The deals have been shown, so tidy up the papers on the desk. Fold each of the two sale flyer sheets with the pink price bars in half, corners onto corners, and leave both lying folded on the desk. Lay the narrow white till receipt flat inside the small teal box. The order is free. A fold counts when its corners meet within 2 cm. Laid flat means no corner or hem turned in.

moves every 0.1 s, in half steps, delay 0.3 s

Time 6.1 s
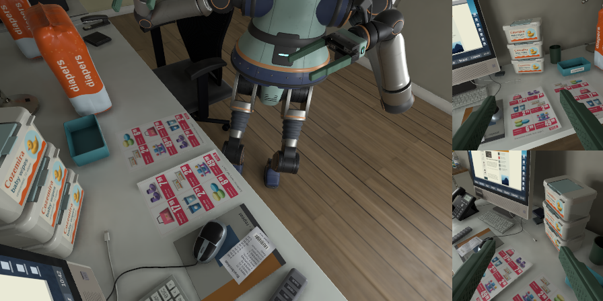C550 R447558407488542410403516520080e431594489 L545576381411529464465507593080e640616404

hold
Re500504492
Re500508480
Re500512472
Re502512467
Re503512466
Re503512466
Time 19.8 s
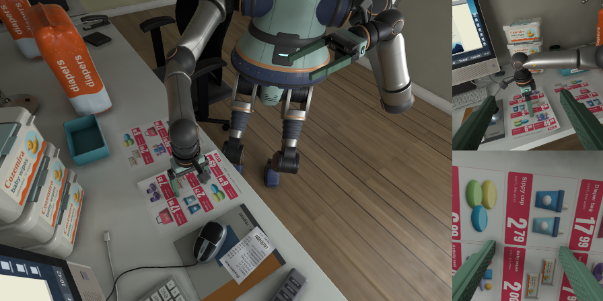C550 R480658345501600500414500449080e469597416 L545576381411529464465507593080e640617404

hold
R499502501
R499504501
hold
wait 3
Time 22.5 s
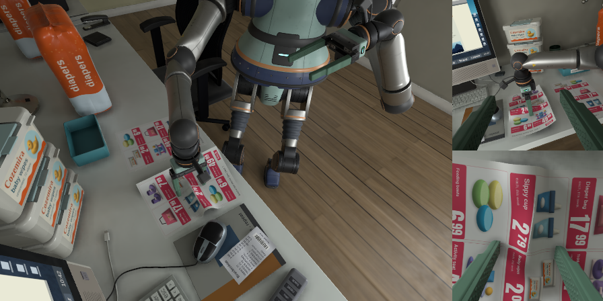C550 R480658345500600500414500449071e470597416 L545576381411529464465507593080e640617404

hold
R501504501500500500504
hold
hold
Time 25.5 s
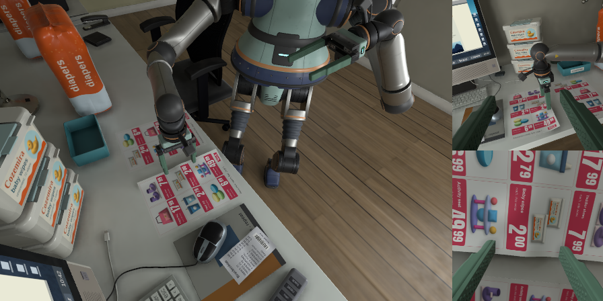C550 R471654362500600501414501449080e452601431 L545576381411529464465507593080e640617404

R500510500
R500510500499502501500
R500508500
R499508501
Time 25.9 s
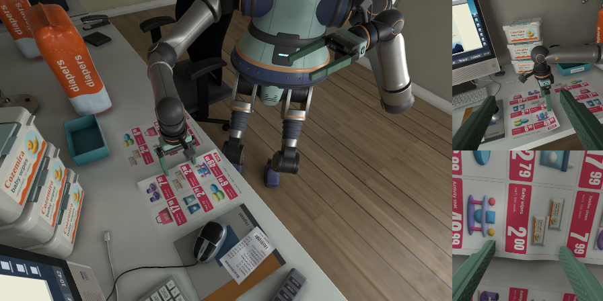C550 R471656362500600501414501449080e453602431 L545576381411529464465507593080e640617404

R500508500
R500510500
R500500500
R500500500500500500500
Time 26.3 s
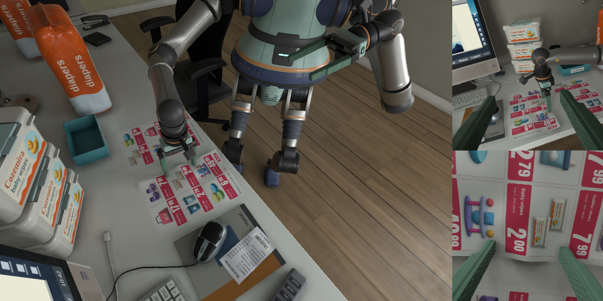C550 R471658362500600500413500450080e453603431 L545576381411529464465507593080e640616404

hold
hold
hold
hold
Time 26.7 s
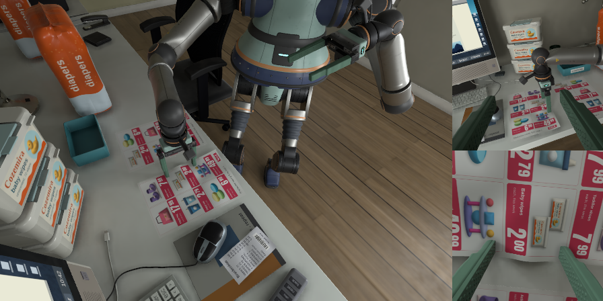C550 R471658362500600500413500450080e453603431 L545576381411529464465507593080e640617404

R500502500
R500504500
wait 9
R500504500500500500493
hold
hold
hold
R497504500500500500495
hold
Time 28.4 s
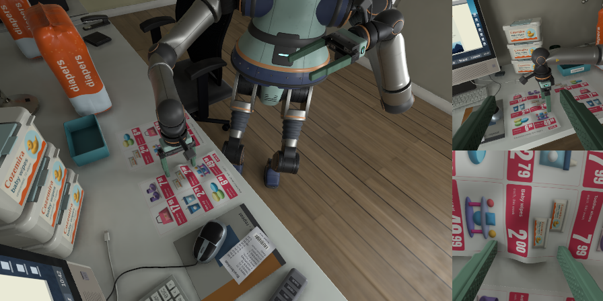C550 R471658362501600500413501450073e453603431 L545576381411529464465507593080e640617404

hold
hold
hold
hold
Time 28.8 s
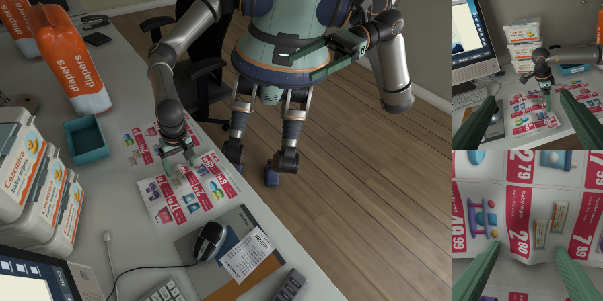C550 R471658362501600500413501450069e452603431 L545576381411529464465507593080e640617404

R500504500501500501493
hold
hold
R499504501
R499504501500500500493
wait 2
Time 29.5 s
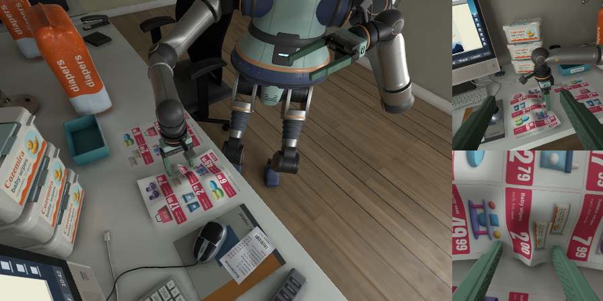C550 R471658362501600500413501450062e453603431 L545576381411529464465507593080e640617404

hold
R499504501501500501493
hold
hold
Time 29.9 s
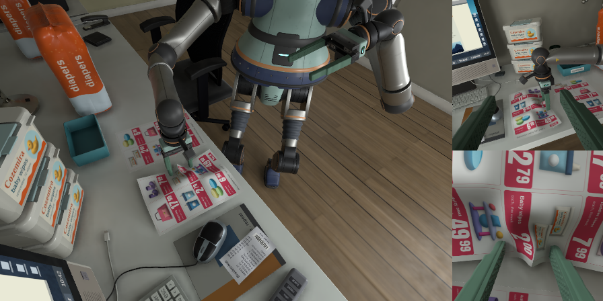C550 R471658362501600500414501450055e453603431 L545576381411529464465507593080e640617404

R500504500500500500500
R500504500500500500494
hold
hold
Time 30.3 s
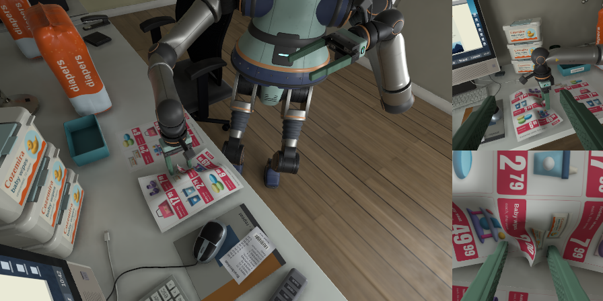C550 R470658362500600500414501450048e453602431 L545576381411529464465507593080e640617404

hold
R499504501500500500495
hold
hold
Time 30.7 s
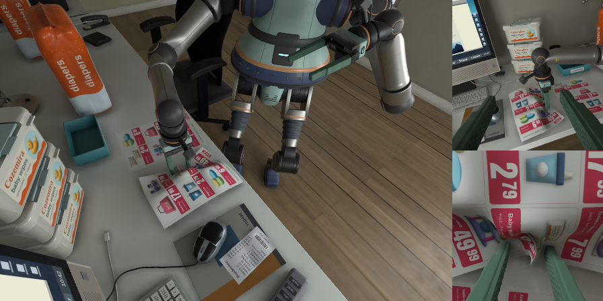C550 R471658362501600500413501450043e453602431 L545576381411529464465507593080e640617404

hold
hold
hold
R500502500501500501512
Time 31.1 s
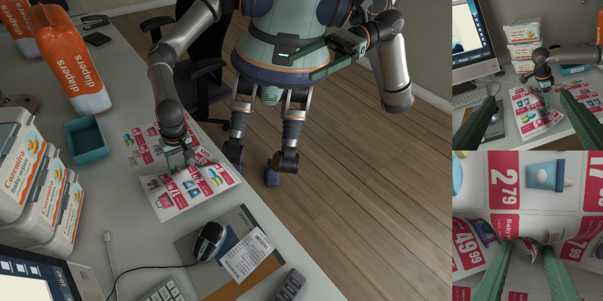C550 R470658362501600500414501450038e452603431 L545576381411529464465507593080e640617404

R500502500501500501526
R500498500500500500500
R501494501500500500528
R500488500
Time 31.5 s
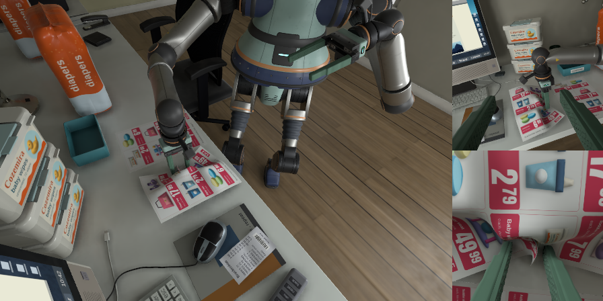C550 R470658362501600500414501450038e453602431 L545576381411529464465507593080e640617404

R501484499500500500512
R506482489
R514484477
R523490461
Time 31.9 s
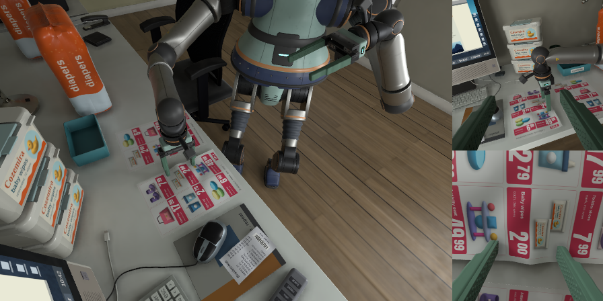C550 R471657362500600500414500450077e452602431 L545576381411529464465507593080e640617404

R529496449
R529500452
R523500461
R513500476
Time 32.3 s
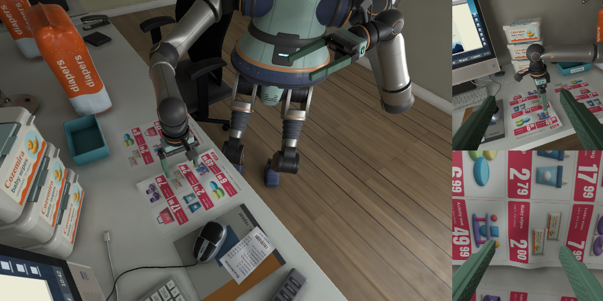C550 R473653357500600501414501450080e456600426 L545576381411529464465507593080e640616404

hold
hold
hold
R500504500500498500500
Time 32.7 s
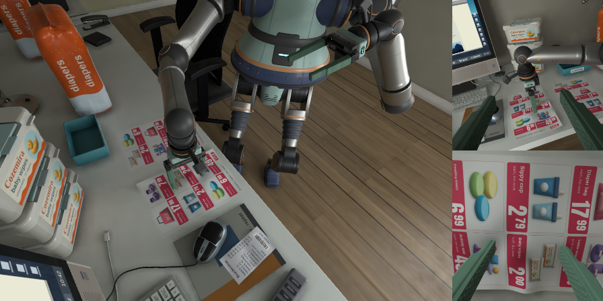C550 R478653349500600501414501450080e464597419 L545576381411529464465507593080e640616404

R500508500500496500500
R501510499497494500500
R500510497497492500500
R499512499500494500500
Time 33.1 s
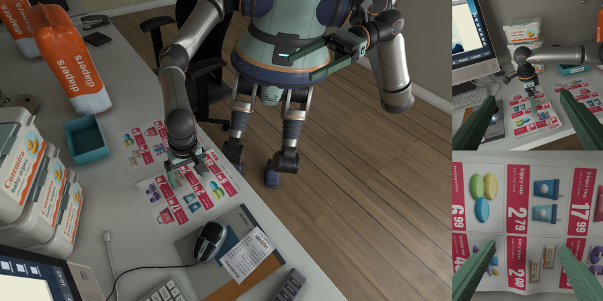C550 R478653349500600500414500450080e464597419 L545576381411529464465507593080e640616404

R500510500
R501508499
R501508499
R500510500
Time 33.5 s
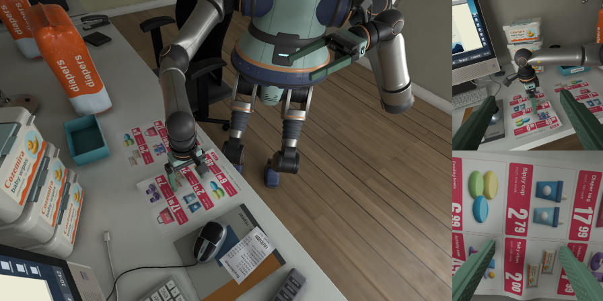C550 R478656349500600500416500445080e465598419 L545576381411529464465507593080e640617404

R500510500
R500508500
R500500500
hold
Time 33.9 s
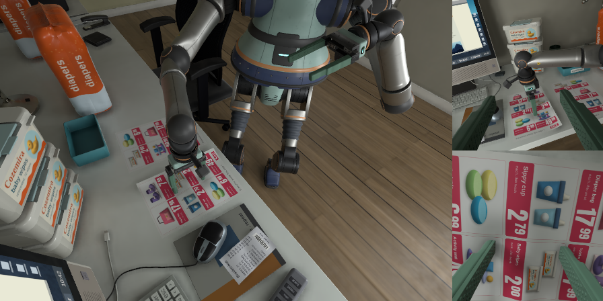C550 R478658348500600500416500445080e465598419 L545576381411529464465507593080e640616404

hold
hold
hold
hold
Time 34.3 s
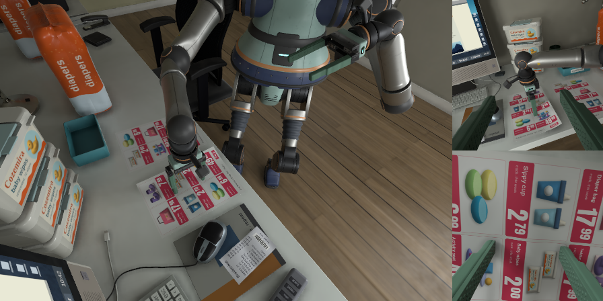C550 R478658348501600500416500445080e465598419 L545576381411529464465507593080e640617404

R500502500
R500504500
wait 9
R500500500
hold
hold
R500504500
hold
hold
hold
hold
hold
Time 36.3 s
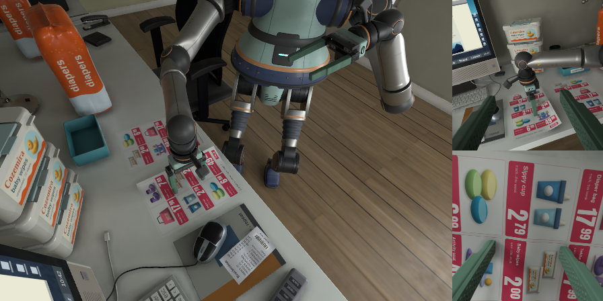C550 R478658348501600500416500445080e465598419 L545576381411529464465507593080e640616404

hold
hold
R500500500
R500498500501500499500
R500500500
R501502499
R500504500
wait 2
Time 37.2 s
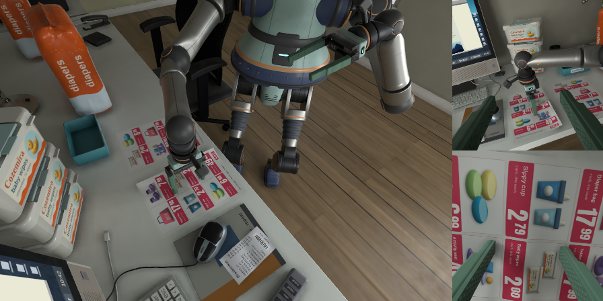C550 R478658348501600501416501445080e465598419 L545576381411529464465507593080e640617404

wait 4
R500500500
R500498500500500500500
R500500500
R500504500
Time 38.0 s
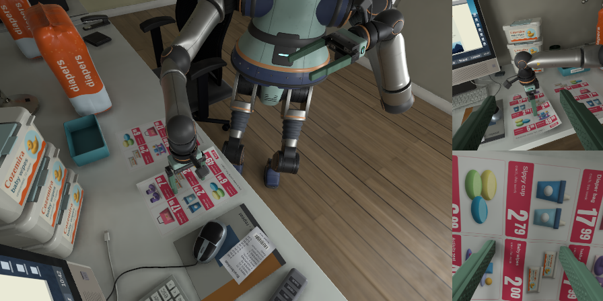C550 R478658348501600500416501445080e465598419 L545576381411529464465507593080e640617404

hold
R500504500
hold
hold
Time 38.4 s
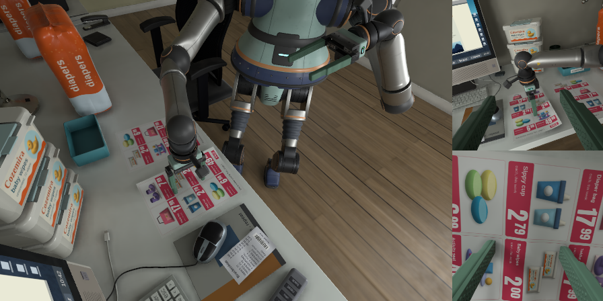C550 R478658348501600500416501445080e465598419 L545576381411529464465507593080e640617404

hold
hold
hold
R500504500500500500493
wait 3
R499504501500500500495
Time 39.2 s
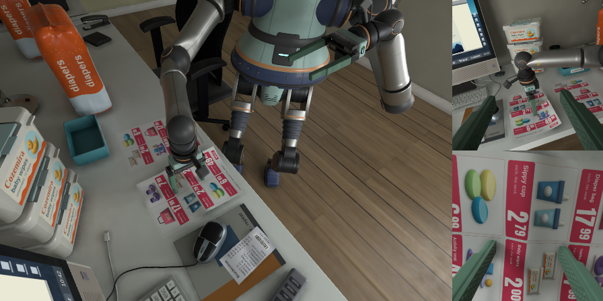C550 R478658348500600500416500445074e465598419 L545576381411529464465507593080e640617404

hold
hold
hold
hold
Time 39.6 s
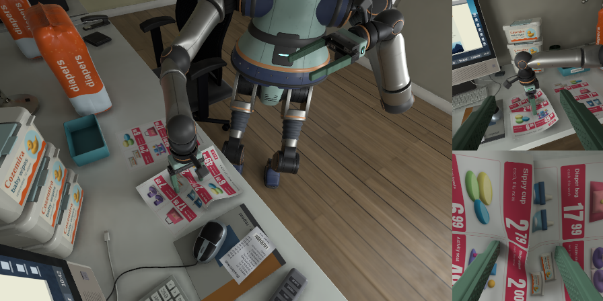C550 R478658348500600500416500445069e465598419 L545576381411529464465507593080e640617404

hold
R500504500501500499506
hold
hold
hold
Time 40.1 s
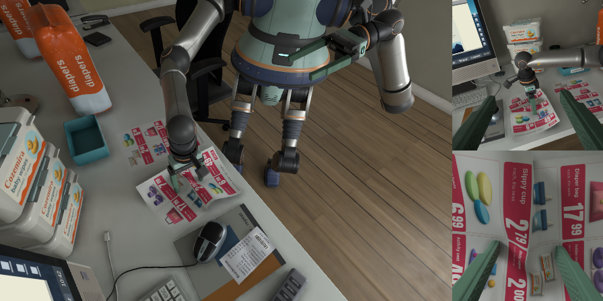C550 R478658348500600500416500445069e465598419 L545576381411529464465507593080e640617404

R499504501500500500505
hold
hold
R500502500
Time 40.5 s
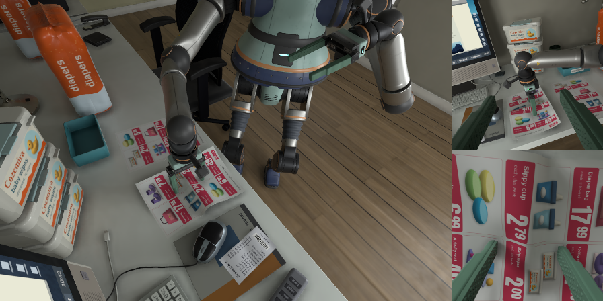C550 R478658348501600500416501445075e465598419 L545576381411529464465507593080e640617404

R500496500
R500488500
R494480508
R483482528
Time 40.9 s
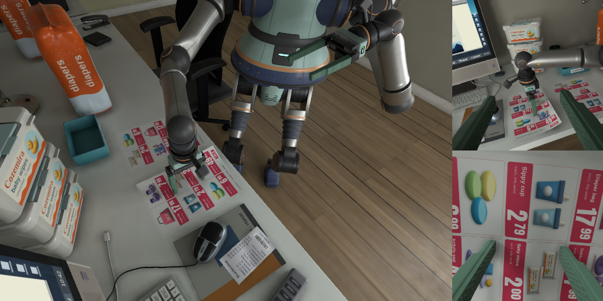C550 R478658348501600500416501445080e465598419 L545576381411529464465507593080e640617404

R476490538
R484496524
hold
hold
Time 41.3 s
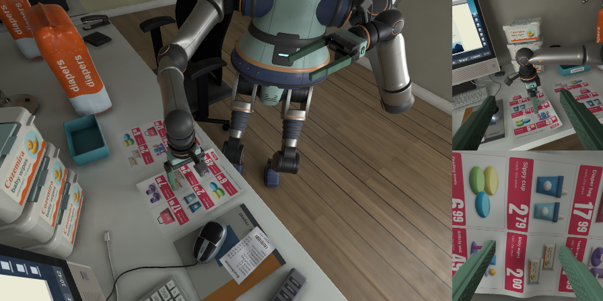C550 R477655351501600500416501445080e462598421 L545576381411529464465507593080e640616404

hold
R496498504500498500500
R491500511
R489500514
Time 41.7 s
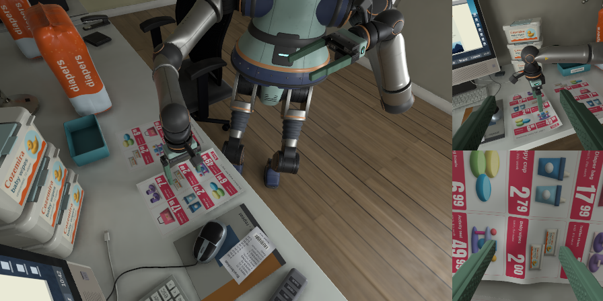C550 R475654354501600500416501445080e458599424 L545576381411529464465507593080e640617404

R491500511
R496500507501498501500
hold
R500500500500500500500
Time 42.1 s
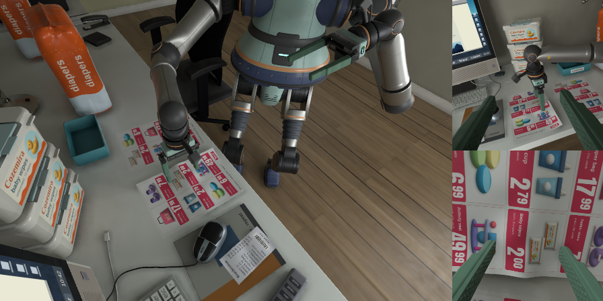C550 R473654356501600500417501445080e457599425 L545576381411529464465507593080e640617404

hold
hold
R500504500
R500510500
R500512500
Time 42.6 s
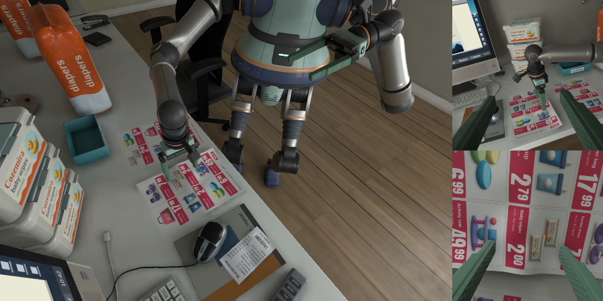C550 R473654357500600500417500444080e456599426 L545576381411529464465507593080e640616404

R499512501
R499510501
R499510501500502500500
R500510500
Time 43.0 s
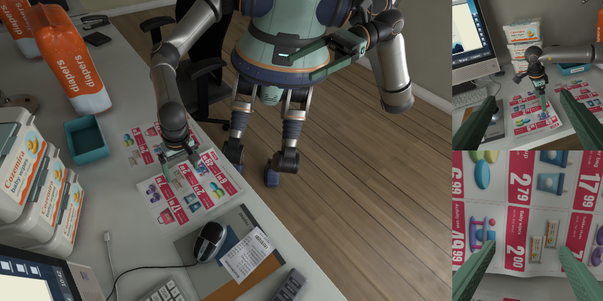C550 R473656357500600500417501444080e456600426 L545576381411529464465507593080e640616404

R501510499
R501508499
R500500500
hold
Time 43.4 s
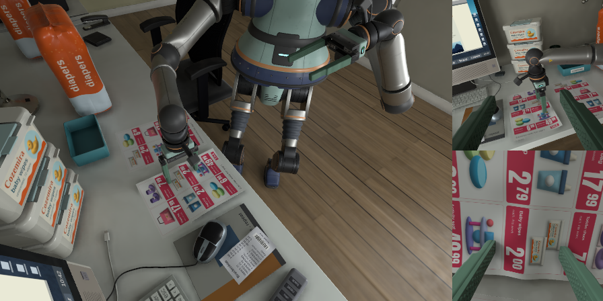C550 R473658357501600500417501445080e456601427 L545576381411529464465507593080e640616404

hold
hold
hold
hold
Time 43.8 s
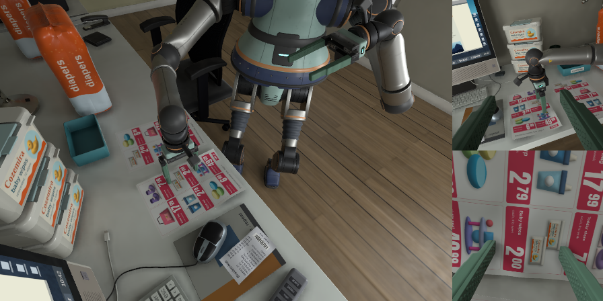C550 R473658357500600500417501445080e456600426 L545576381411529464465507593080e640617404

R500502500
R500504500
hold
hold
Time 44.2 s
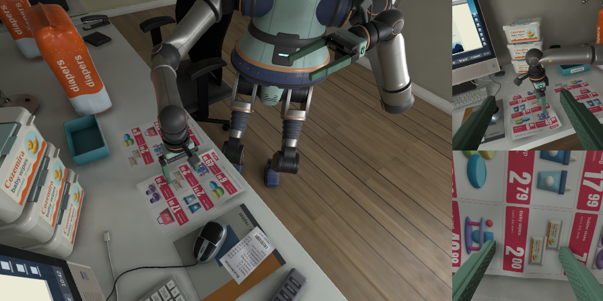C550 R473658357500600500417500445080e456601426 L545576381411529464465507593080e640617404

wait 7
R500500500
hold
hold
R500504500
hold
hold
hold
hold
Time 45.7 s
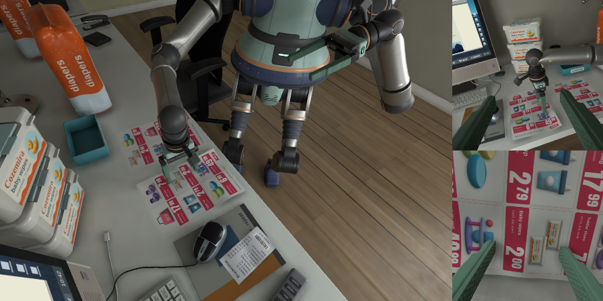C550 R473658357500600500417500445080e456601426 L545576381411529464465507593080e640616404

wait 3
R501502501
R501500501
R500502500
R500504500
R500506500
hold
hold
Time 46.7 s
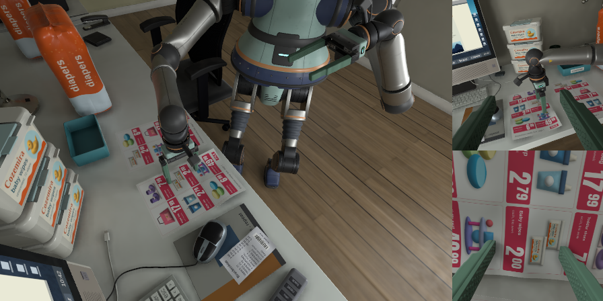C550 R473658357500600500417500445080e456601427 L545576381411529464465507593080e640617404

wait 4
R500506500500500500497
hold
hold
hold
R500506500500500500496
hold
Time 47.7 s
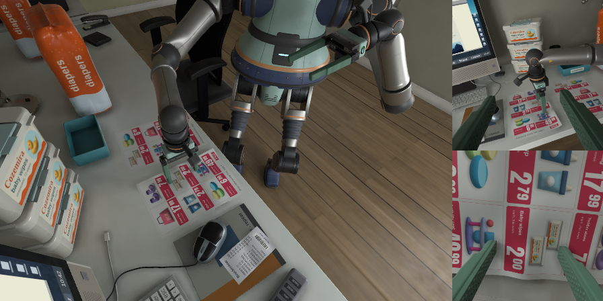C550 R473658357501600500417500445077e456601427 L545576381411529464465507593080e640617404

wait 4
R500506500500500500496
hold
hold
hold
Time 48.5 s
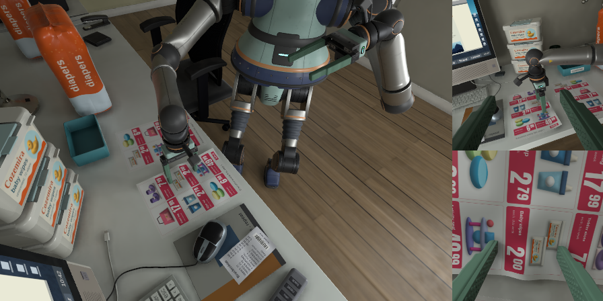C550 R473658357501600500417500445074e456601427 L545576381411529464465507593080e640617404

R499504501500500500496
hold
hold
hold
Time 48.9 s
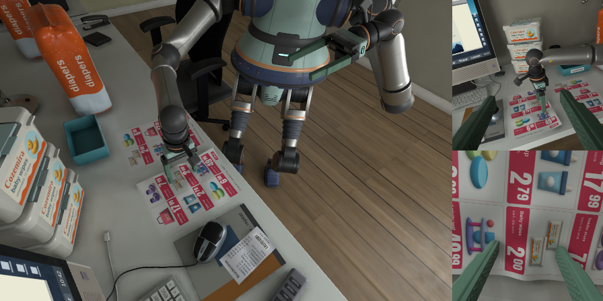C550 R473658357501600500417500445071e456601427 L545576381411529464465507593080e640617404

hold
hold
R500506500501500501492
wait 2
R497506500500500500500
R497506500500500500492
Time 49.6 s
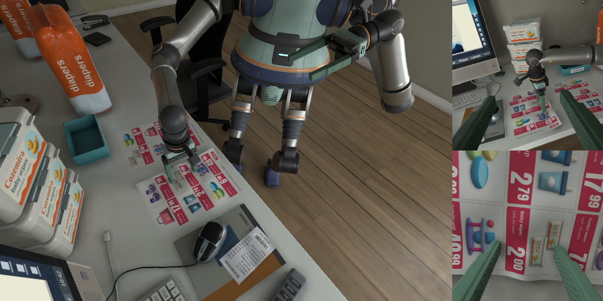C550 R473658357500600500417500445067e456601426 L545576381411529464465507593080e640616404

hold
hold
hold
hold
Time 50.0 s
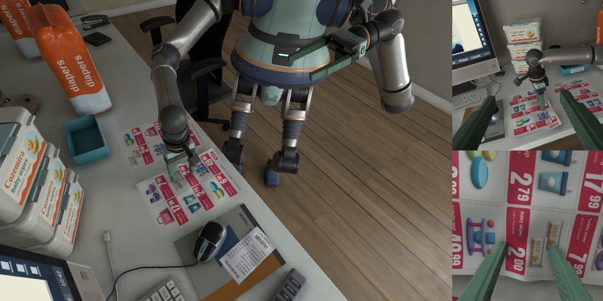C550 R473658357501600500417500445052e456601426 L545576381411529464465507593080e640617404

hold
R499500501 L479526496503498497492
R499494501500500500509 L459552493504494493480
R500488500 L445570495507492490500
R501484496500500500520 L442580501509490489478
R509484486 L439586501509490489500
R517488475500500500510 L439586498509492489484
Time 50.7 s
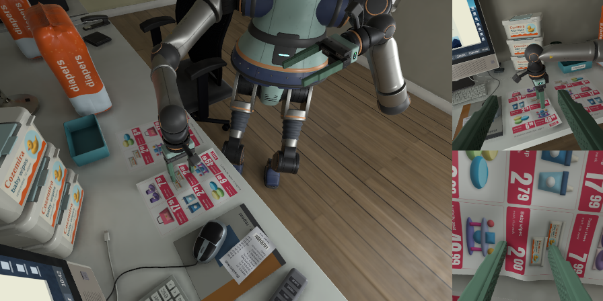C550 R473658357500600500417501445052e456600427 L540581380412531463463506593071e637619405

R526494463 L439586498509492489500
R530498456 L438586500509490489485
R519500470 L439584498509490489500
R506500489 L439584498509490489485
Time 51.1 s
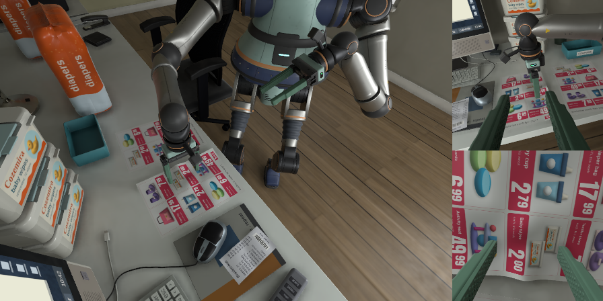C550 R475655354501600500417501445080e458599424 L527599380418541460457503590040e627625408

L438584500509492489500e458502503
L436580501509492489484e479458448
L439578495509490489500e482426416
L445574490507490490500e469428429
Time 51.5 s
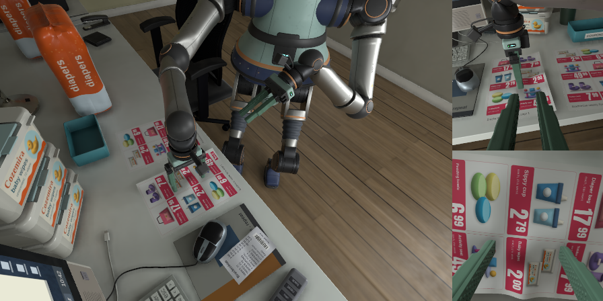C550 R479654348501600500417501445080e465596418 L515615379424549457452501588021e615630412

L446562488506494494500e461446457
L449550486e459460473
L452540483e460472486
L453534481e459482496
